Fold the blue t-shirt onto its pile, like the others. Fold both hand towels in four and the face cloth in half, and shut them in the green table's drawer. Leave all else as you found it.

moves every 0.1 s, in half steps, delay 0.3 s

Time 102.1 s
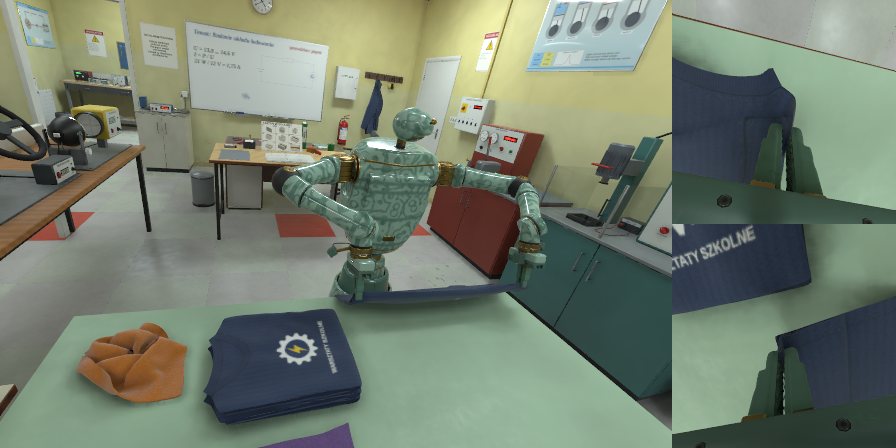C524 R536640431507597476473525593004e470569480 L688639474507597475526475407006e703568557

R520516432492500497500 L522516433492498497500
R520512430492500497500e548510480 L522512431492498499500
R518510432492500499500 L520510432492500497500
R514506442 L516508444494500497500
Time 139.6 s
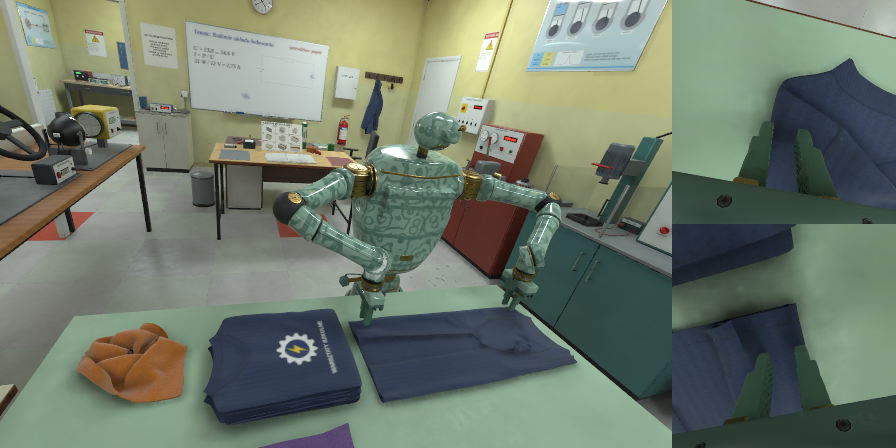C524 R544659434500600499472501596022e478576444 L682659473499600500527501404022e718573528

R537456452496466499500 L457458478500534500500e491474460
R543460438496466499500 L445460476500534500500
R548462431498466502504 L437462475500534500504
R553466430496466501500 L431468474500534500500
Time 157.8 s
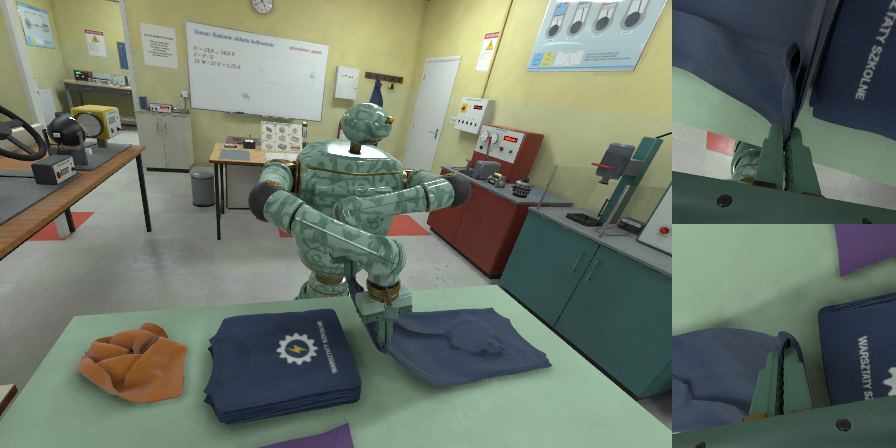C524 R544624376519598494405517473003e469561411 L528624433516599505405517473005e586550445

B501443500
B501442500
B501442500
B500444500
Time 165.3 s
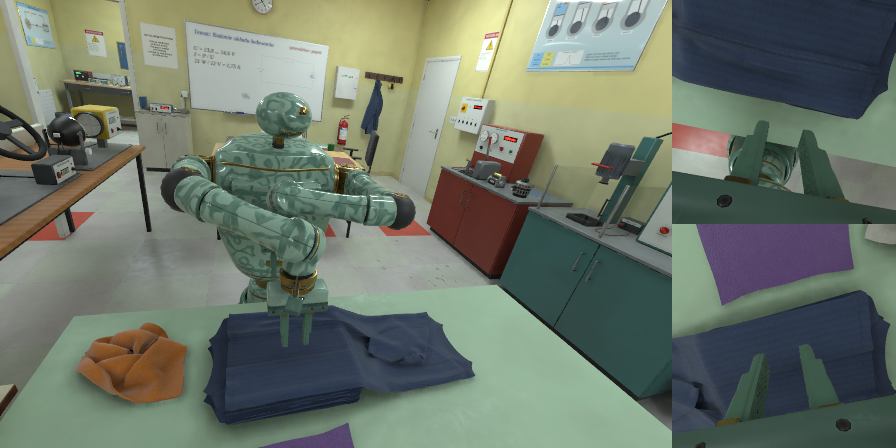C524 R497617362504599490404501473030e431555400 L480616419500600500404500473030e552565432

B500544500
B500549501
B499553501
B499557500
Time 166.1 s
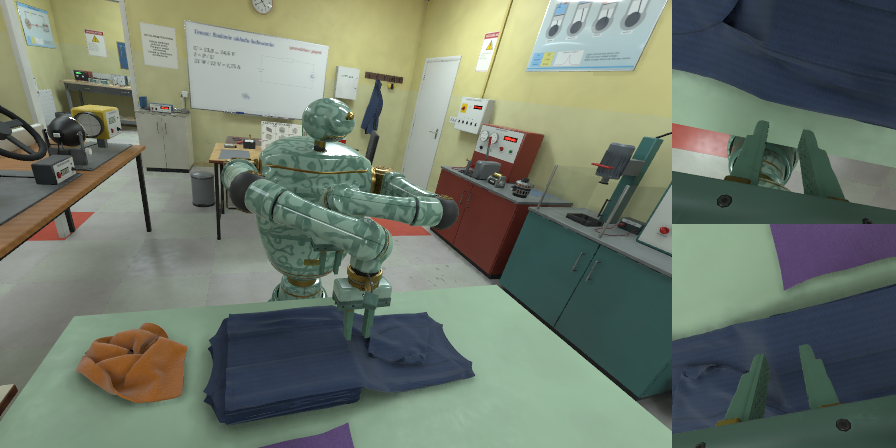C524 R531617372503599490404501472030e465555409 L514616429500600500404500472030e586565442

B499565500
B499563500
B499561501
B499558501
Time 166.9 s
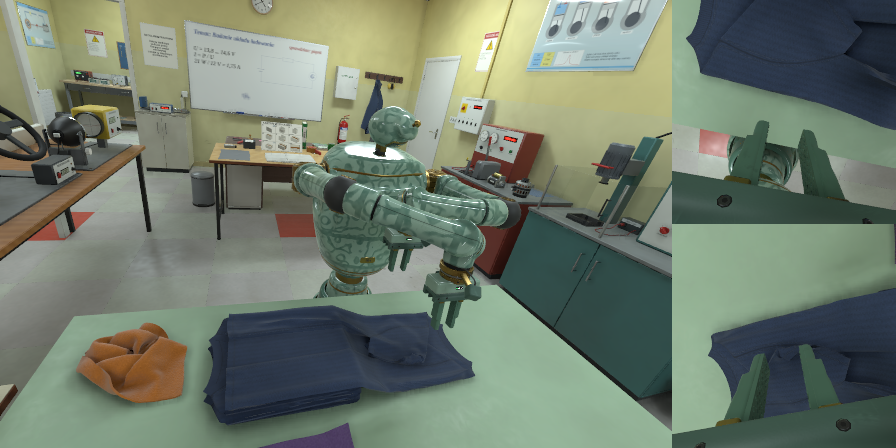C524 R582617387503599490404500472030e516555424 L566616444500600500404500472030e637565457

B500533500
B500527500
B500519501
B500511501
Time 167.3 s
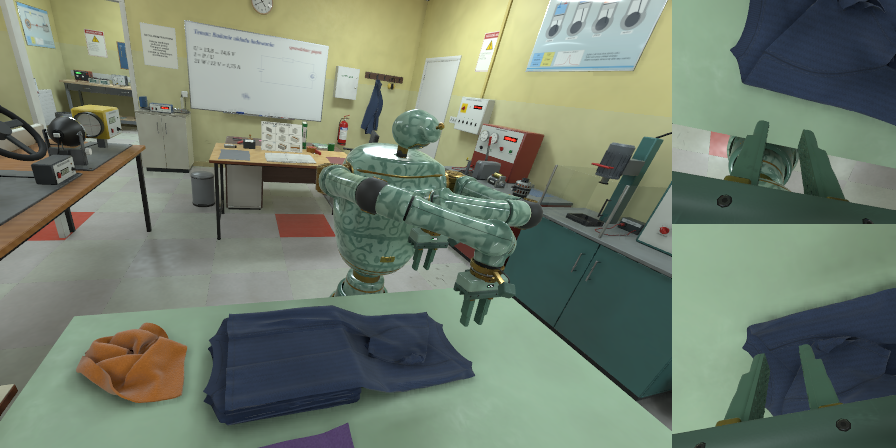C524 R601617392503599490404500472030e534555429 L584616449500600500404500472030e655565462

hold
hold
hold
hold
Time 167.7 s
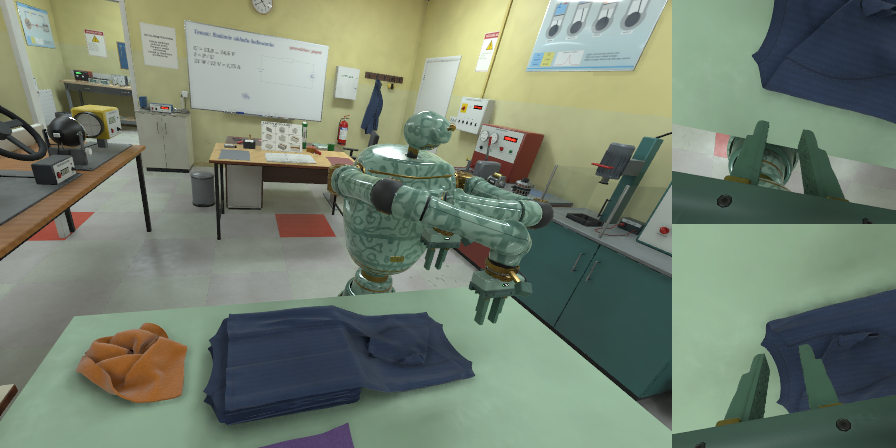C524 R610617395503599490404500472030e543555432 L593616452500600500404500472030e664565465

R502500502500500500503 L502502502500500500503
R503512505 L504512501
R507526507500500502508 L508528501500500502505
R512544512499500504500 L514546502
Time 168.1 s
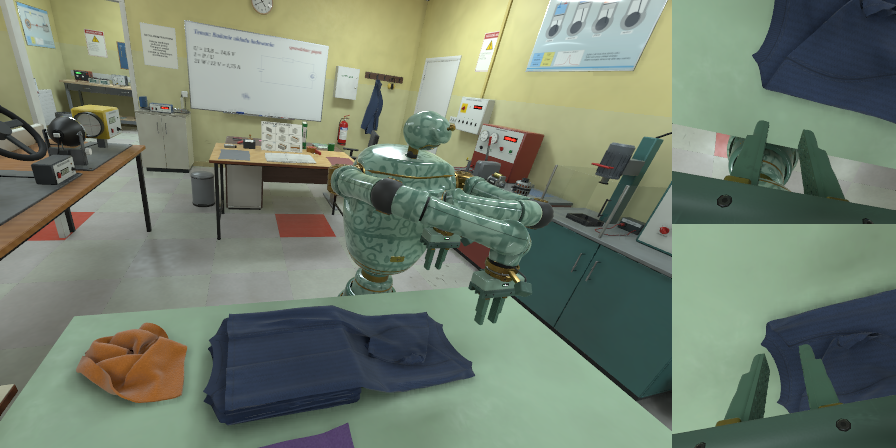C524 R609617394503599490404500472030e543555432 L593616452500600500404500472030e664565465

R516558515497500504505 L520560503499500504505
R516564515497500504500 L520566501499500504500
R514566513499502504506 L516566501497500504506
R510566510499502504500 L514566502497502504500
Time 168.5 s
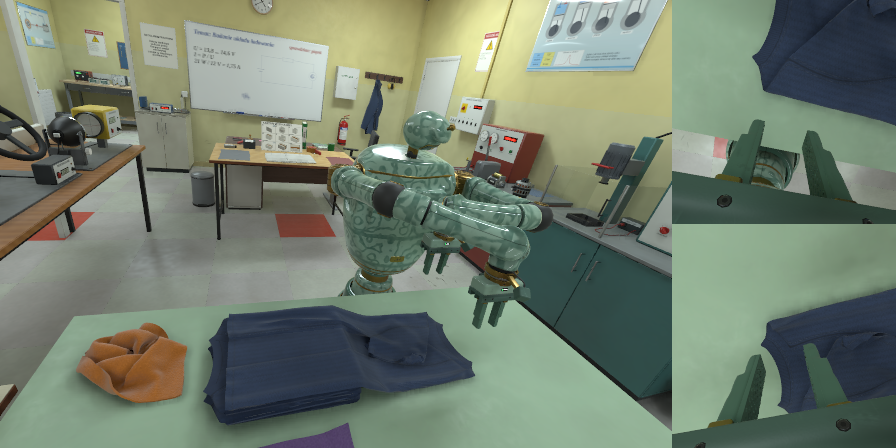C524 R611624396502599490404499472043e546560432 L595623452499600500404499472043e667571466

R509566510497500504504 L514566502499502504504
R509564508 L512568502499500504500
R507566505500500502500 L510568502
R506568503 L510568504
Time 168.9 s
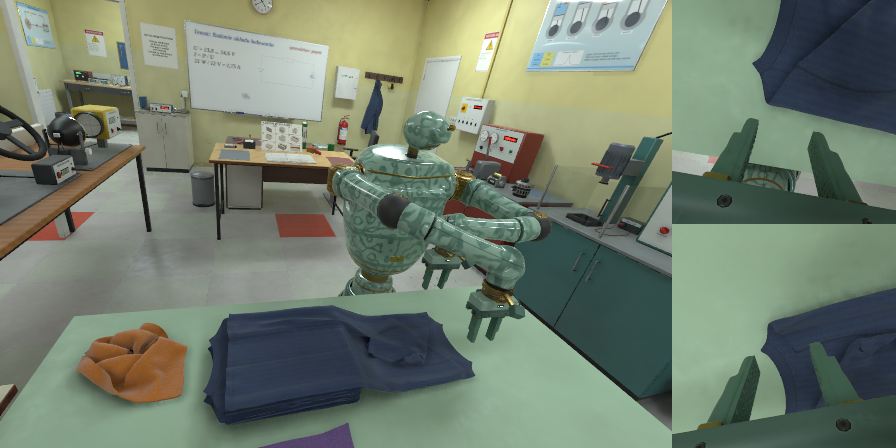C524 R614636398499599489404496473049e550566433 L598636452496600499404496473049e671578469

R504568501 L508568503
R504568501498500500500 L506566503
R502566500 L502562502
R500554502 L500552502
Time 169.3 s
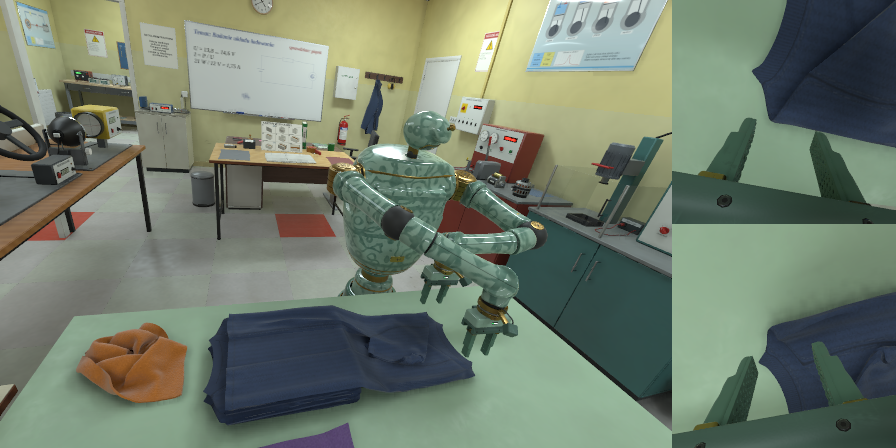C524 R615653399497599489404494473053e556578437 L601653452495600499404494473053e673589472

R500538502 L500536500
R500518500 L500518500
hold
L500506502500500500500
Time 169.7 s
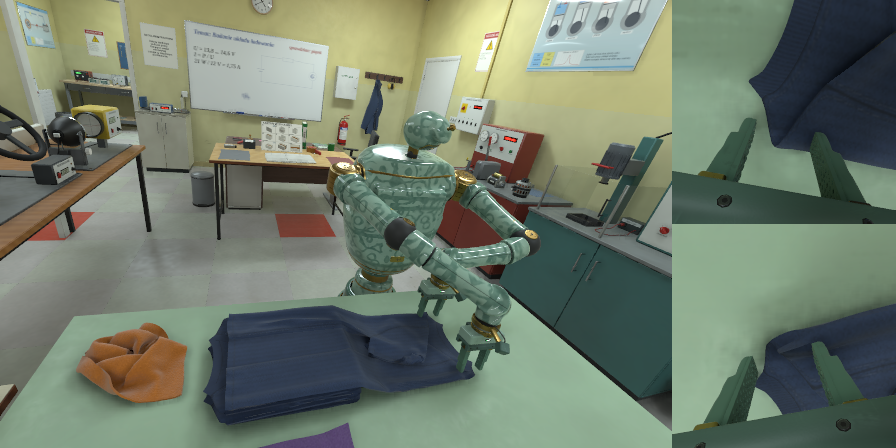C524 R616665400497599489404494473053e559585440 L601664452495600499404494473053e672595474

R500504500
R500504500500500500493 L500506502500500498493
R498504500 L498506502
R494504499500500498492 L496506499502500498494
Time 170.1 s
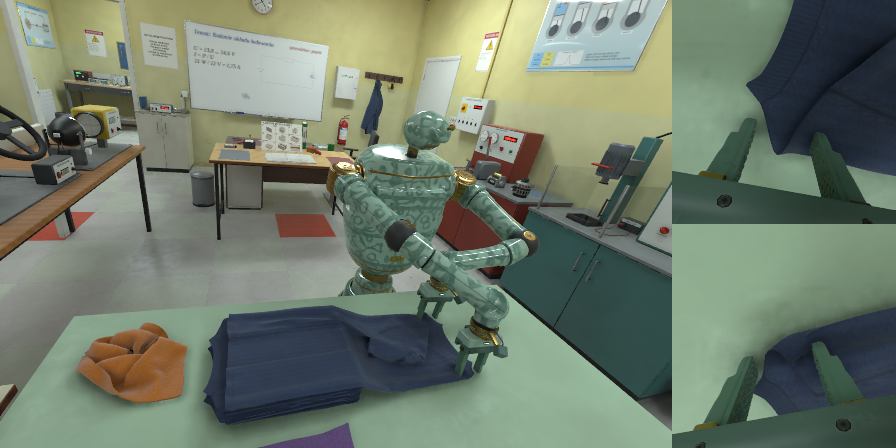C524 R616666399497599488404494473053e560587442 L601666452494600498404493473053e672596475

R492504499 L494506499
R492504499502500498490 L496506499500500498490
R492504497502500500490 L494506499500500498490
R494506497500500500495 L496506501500500498495
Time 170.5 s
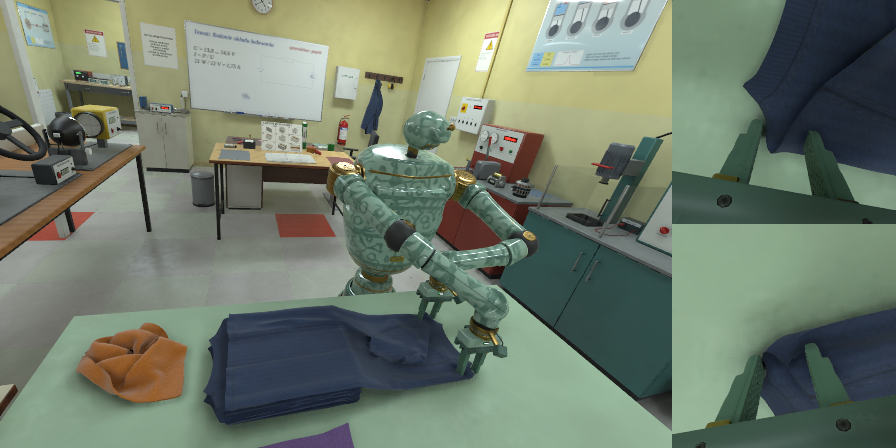C524 R615666399497599488404493473040e559587441 L600666452494600498404493473040e671596474

R492506499 L494506499
R492506499500500498492 L494506499502500498493
R492506497 L492506499
R492506497502500500493 L494506501500500500493
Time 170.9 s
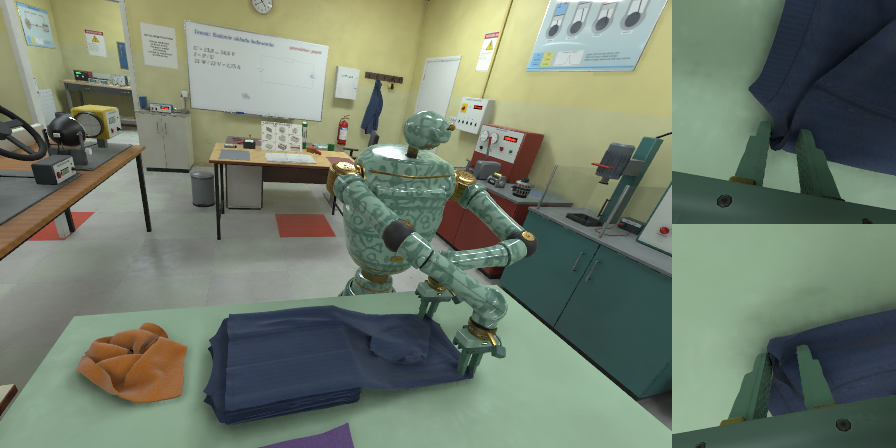C524 R614666399497599488404493472025e558586440 L599665452494600498404493473025e670596474

R490506498 L494508499
R492506499500500500495 L494508499500500498496
R490506498 L492508499
R490506496 L494508499
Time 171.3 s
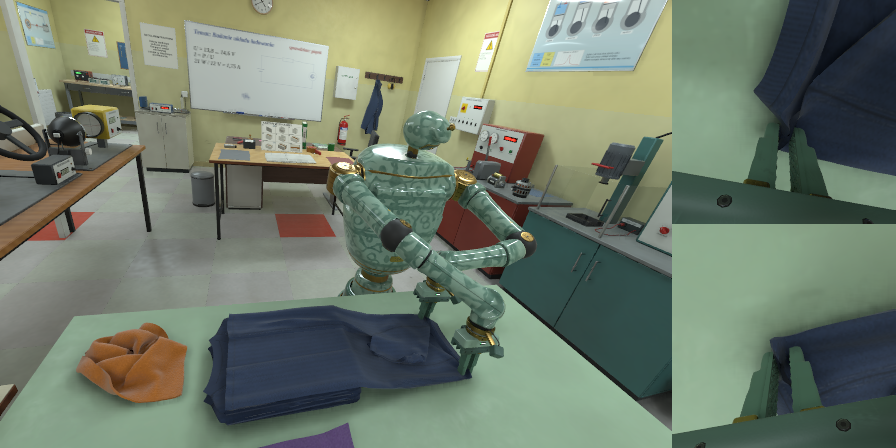C524 R613666399497599488404494472012e556586439 L598665451494600498404493473012e669596473

R490506496 L494508499
R490506496 L494508501
L494508501
hold
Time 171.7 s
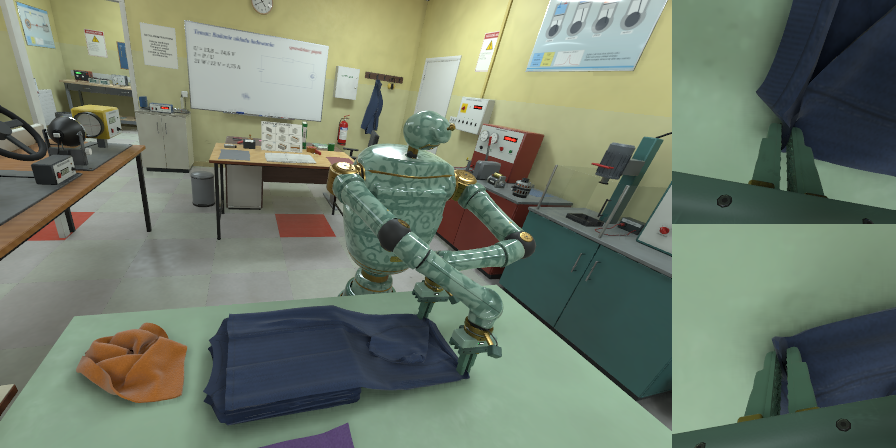C524 R611666398497599488404494472008e554585438 L597665451494600498404494473008e668596472

hold
hold
hold
R496494497500500498500 L498494500
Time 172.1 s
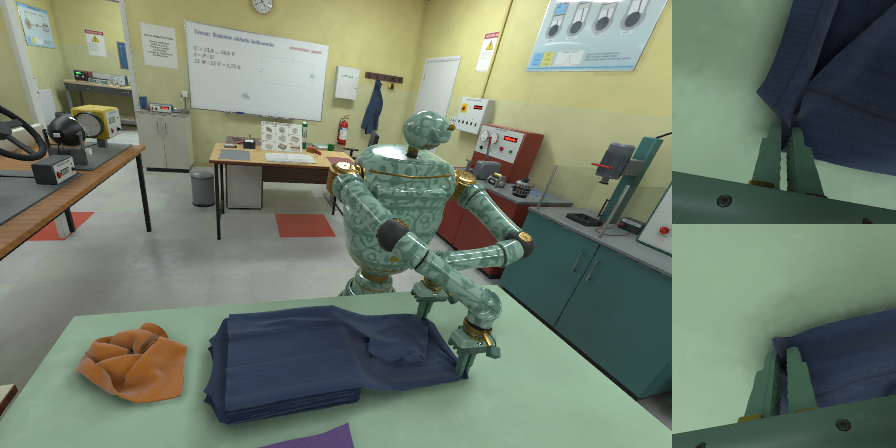C524 R610666398497599488404494472008e553585437 L596665451494600498404494473008e667596472

R495478495 L496478499503500496500
R493456493503500494500 L490458498503500494495
R491440492503500492500 L488440498501500494500
R489432492501500492500 L486434500501500492500
R489434492501500492500 L484436497503500492500
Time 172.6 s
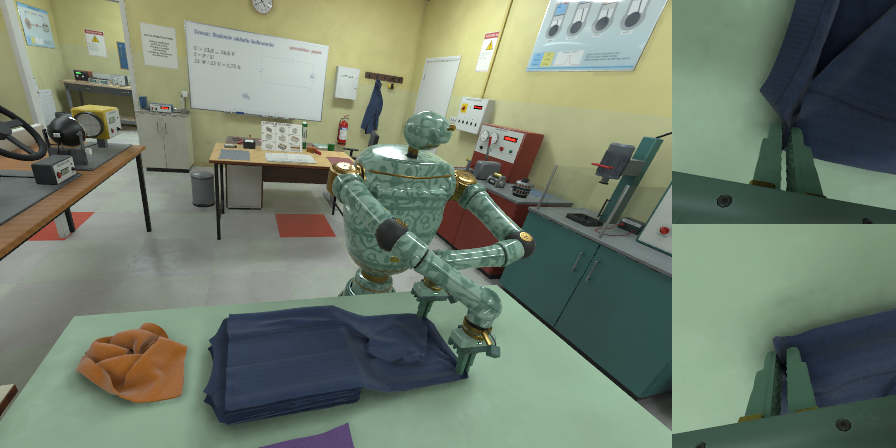C524 R610664397498599488404495473007e552584436 L595664451495600499404495473006e666595471

R485436491503500492500 L480436497503500492500
R481438493504500490500 L479438494504500490500
R477438494504500490500 L476440496504500490500
R473440493504500490500 L472440495504500490500
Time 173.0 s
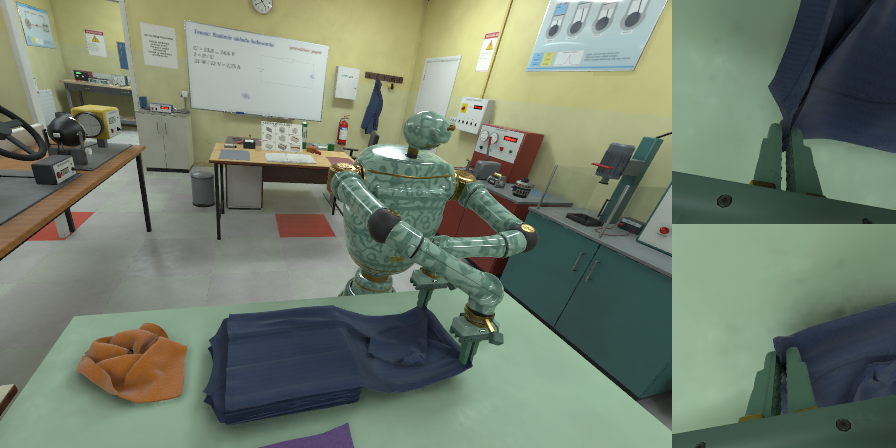C524 R608651396504599490404500472007e544575431 L593651450500600500404500473004e662586466

R471440491504500490500 L471440493504500490500
R467442492504500490500 L469442493504500490500
R470452495503500492500 L473454493503500492500
R478466496501500494500 L480468497501500494500
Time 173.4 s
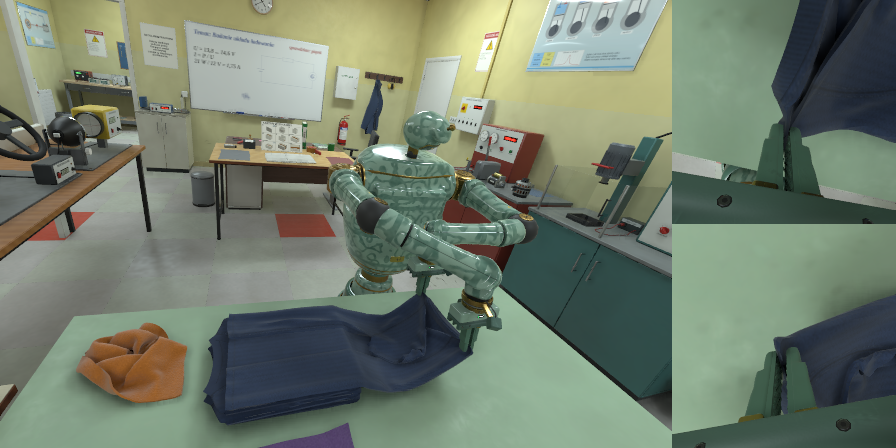C524 R603639394510599492404508473007e534568428 L588638448507600502404507473004e655577462

R490484498 L490484498501500496500
hold
R500498500 L500498502
hold
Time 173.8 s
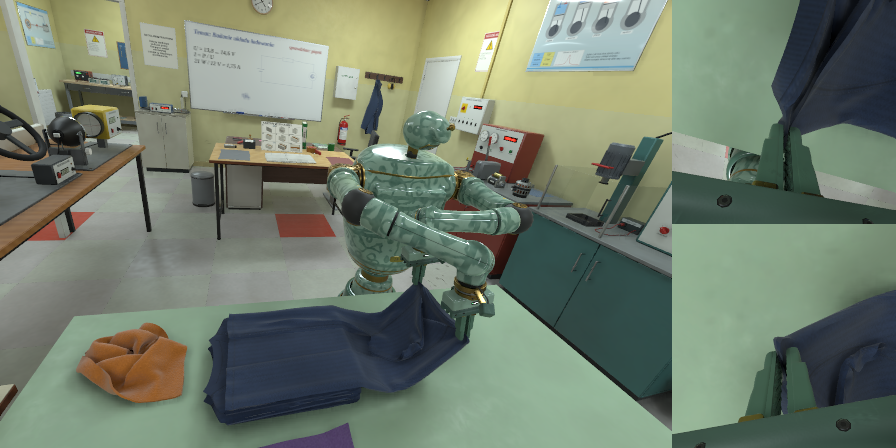C524 R598629393516599494405514473007e525563426 L582628447513599504405513473004e646569459

hold
hold
hold
hold
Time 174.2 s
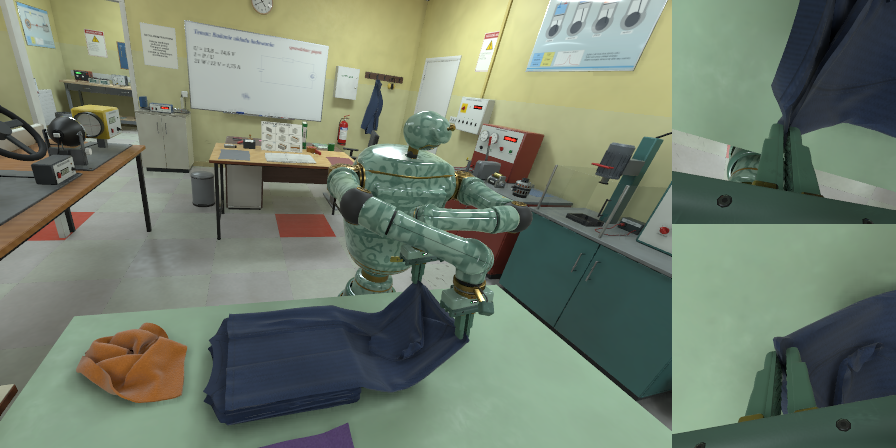C524 R597628393516598494405514473007e524562426 L582627447513599504405514473004e645568459

hold
B500496500
B500490500
B500483500
B500475500
B500468500
B500462500
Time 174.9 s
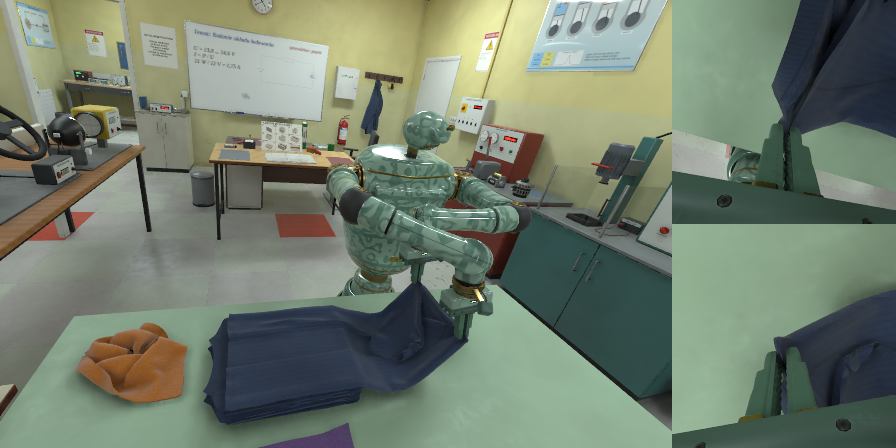C524 R596628392516599494405514473007e522562425 L580627446513599504405514473004e643568458

B500457501
B500452501
B500447500
B500443500
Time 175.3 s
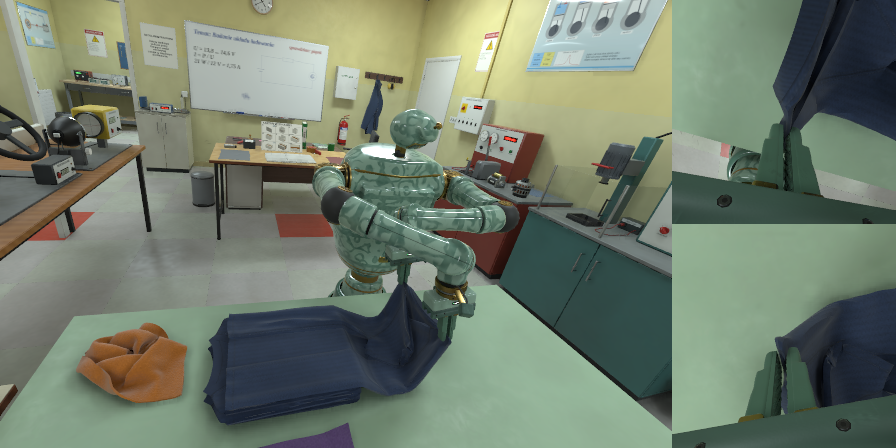C524 R583628389516598494405514473007e510562422 L568627443513599504405514473004e631568455

B500440500
B500437500
B501436501
B501436501
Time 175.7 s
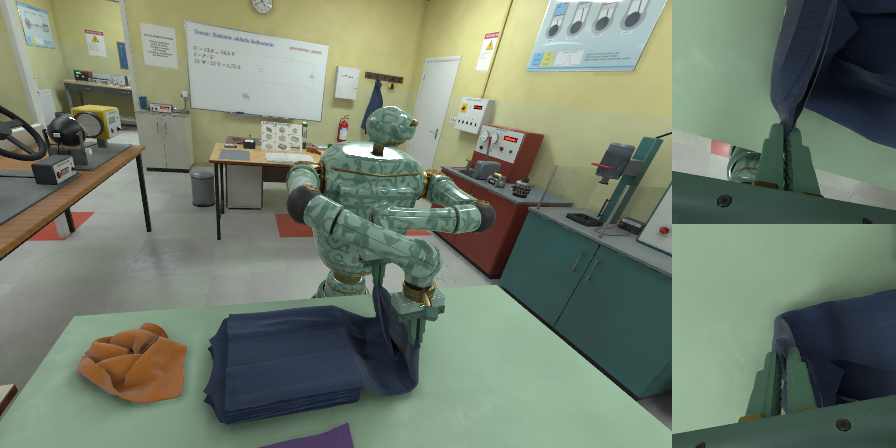C524 R562628383516598494405514473007e489562416 L547627437513599504405514473004e610568449

B500436500
B500437500
B500439500
B500442500
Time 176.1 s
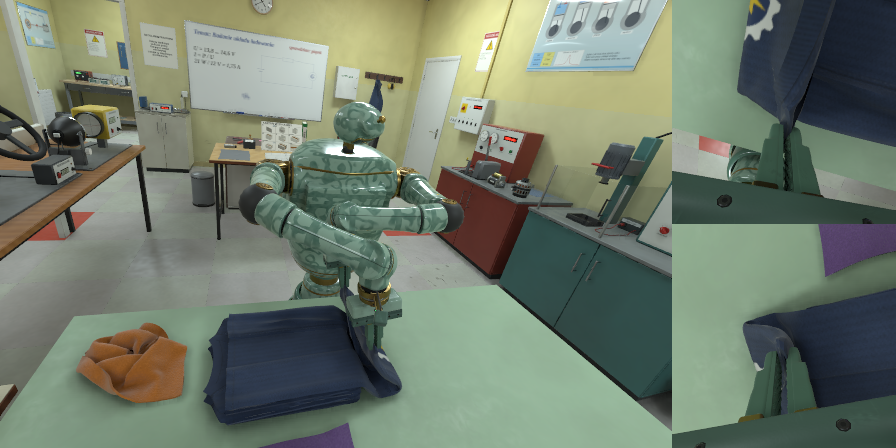C524 R537628375516598494405514473007e463562409 L521627430513599504405514473004e584568442

B500445501
R502498502 B500450501
B500455500
B500460500
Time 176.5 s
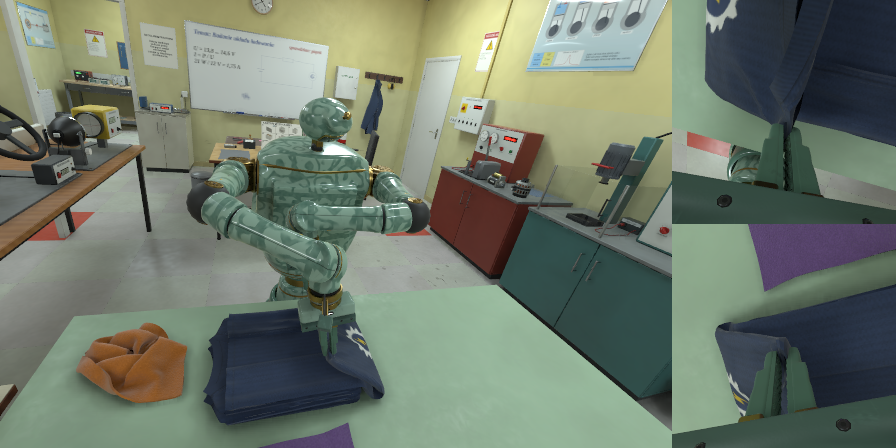C524 R512628368516598494405514473007e438562402 L496627423514599504405514473004e560568435

B500466500
B500473500
B500480500
B500487500
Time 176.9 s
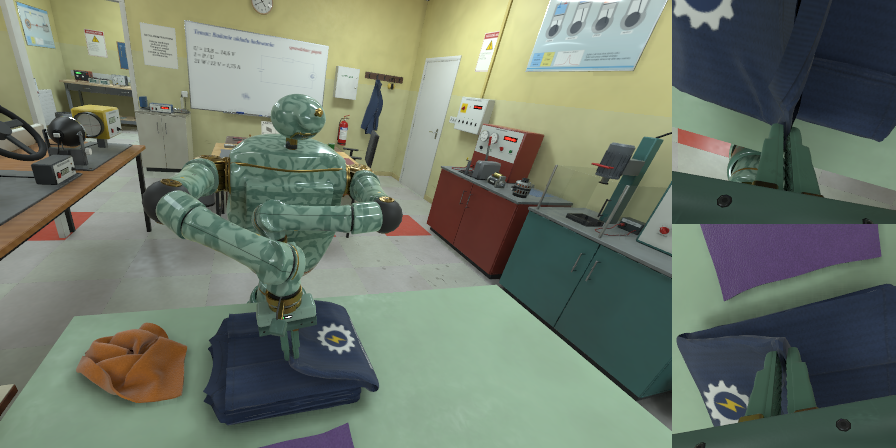C524 R493628363516598494405514472007e420562396 L477627417514599504405514473004e541568430

hold
hold
hold
hold
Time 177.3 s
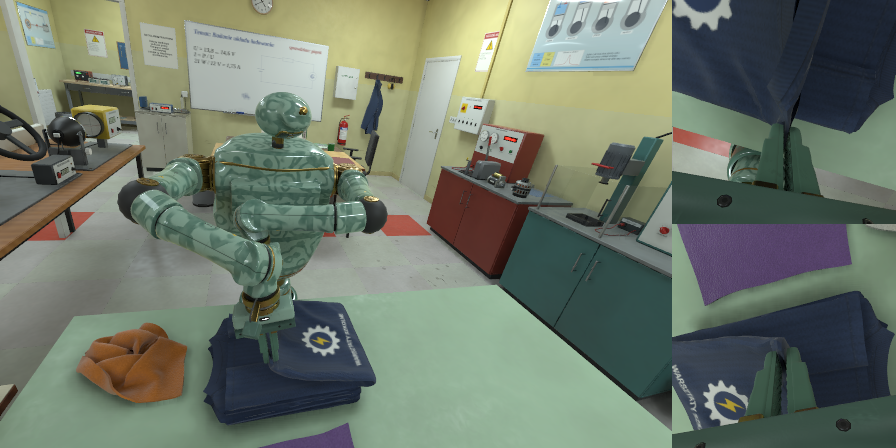C524 R484628361516598494405514472007e411562394 L469627415514599504405514473004e532568427

hold
hold
hold
R492504499500500498500 L492504499500500498500
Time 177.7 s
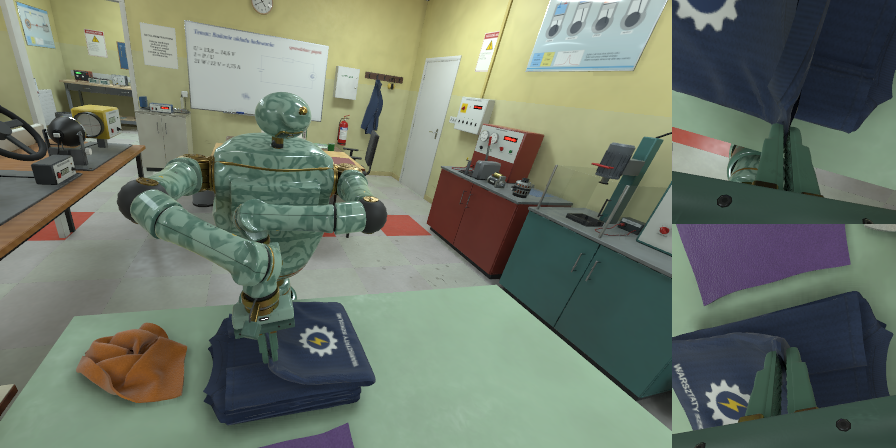C524 R484628361516598494405514472007e411562394 L469627415513599504405514473004e532568427

R482510497501500496500 L484510497501500496500
R473516493501500494500 L475516494501500492500
R469520491501500492500 L469522493501500492500
R467524490504500490500 L467526492501500492500
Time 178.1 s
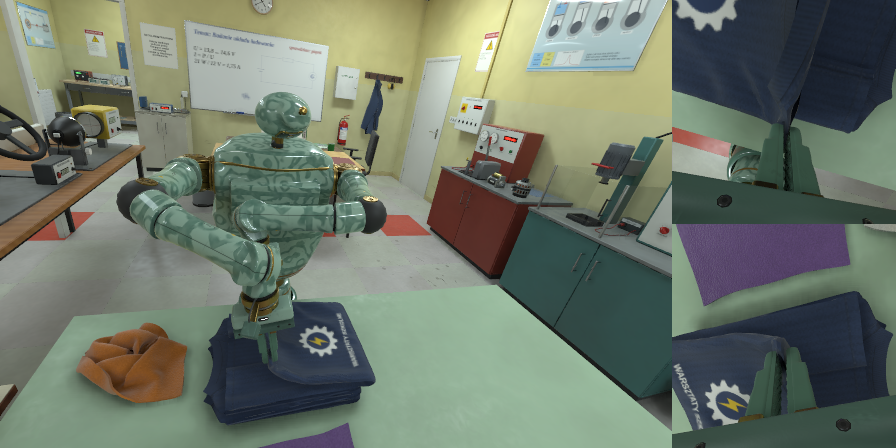C524 R484628360517598494405514472007e410563394 L468628415514599504405514473004e531568427

R467526492504500490500 L469526493501502492500
R469528493504500490500 L469526493504502490500
R471528493502500490500 L471528493504500490500
R471530491501502492500 L471530493501500492500
